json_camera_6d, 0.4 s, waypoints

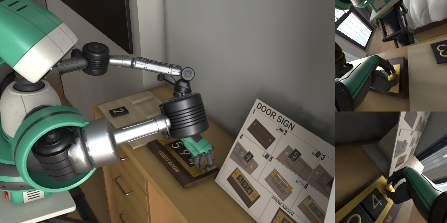R 112 176 1322, 5 85 53, 76 31 -57, 14, tips 12 32 123, 25 62 125, 6 60 125, -10 43 56, -22 42 51. L 9 78 1484, 3 85 53, 52 -47 71, 16, tips 19 -31 124, 24 -62 126, 7 -61 125, -10 -43 56, -22 -42 51. Base. Camera 1701, -4 -85 -52
{"right": {"position": [0.112, 0.176, 1.322], "rotation": [0.648, -0.429, 0.630, 0.760, 0.309, -0.571], "gripper": 0.014, "thumb": [0.012, 0.032, 0.123], "index": [0.025, 0.062, 0.125], "middle": [0.006, 0.060, 0.125], "ring": [-0.010, 0.043, 0.056], "little": [-0.022, 0.042, 0.051]}, "left": {"position": [0.009, 0.078, 1.484], "rotation": [-0.851, -0.258, 0.458, 0.525, -0.466, 0.712], "gripper": 0.016, "thumb": [0.019, -0.031, 0.124], "index": [0.024, -0.062, 0.126], "middle": [0.007, -0.061, 0.125], "ring": [-0.010, -0.043, 0.056], "little": [-0.022, -0.042, 0.051]}, "base": [0.000, 0.000, 0.000]}

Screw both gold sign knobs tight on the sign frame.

{"right": {"position": [0.113, 0.177, 1.323], "rotation": [0.676, -0.417, 0.607, 0.735, 0.325, -0.595], "gripper": 0.000, "thumb": [0.026, 0.062, 0.110], "index": [0.021, 0.047, 0.119], "middle": [0.005, 0.046, 0.118], "ring": [-0.011, 0.043, 0.055], "little": [-0.021, 0.041, 0.051]}, "left": {"position": [0.008, 0.081, 1.486], "rotation": [-0.831, -0.280, 0.481, 0.556, -0.455, 0.696], "gripper": 0.000, "thumb": [0.014, -0.058, 0.113], "index": [0.021, -0.044, 0.119], "middle": [0.006, -0.047, 0.119], "ring": [-0.010, -0.043, 0.055], "little": [-0.022, -0.042, 0.051]}, "base": [0.000, 0.000, 0.000]}
